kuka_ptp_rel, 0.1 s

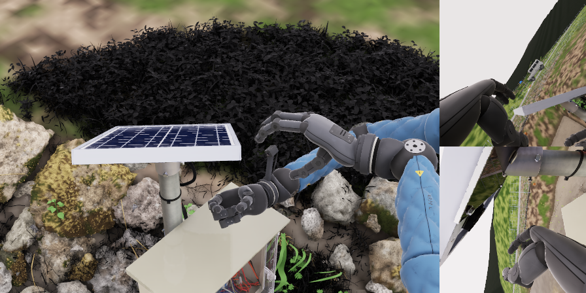R joints 32 43 -41 106 -147 -4 -36, 548 -130 1497, 17 83 53, 96 -2 -28, 16, tips 17 24 123, 25 68 125, 6 44 75, -13 40 67. L joints 119 18 -83 116 38 -74 71, 459 -78 1696, 73 -18 -66, -52 49 -70, 75, tips 17 -1 123, 28 -92 125, 6 -93 125, -17 -93 121. Torso joints 730. Camera 603 684 2398, -3 -74 -67, -100 6 -1

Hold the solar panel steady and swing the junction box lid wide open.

R: PTP_REL {A1 0.02, A2 -2.90, A3 0.19, A4 -3.73, A5 0.91, A6 -3.82, A7 -0.29}
R: GRIP(16.2)
L: PTP_REL {A1 -0.55, A2 -0.06, A3 -0.61, A4 0.54, A5 -2.45, A6 0.85, A7 0.29}
L: GRIP(74.2)
SET_torso({t1 1.2})
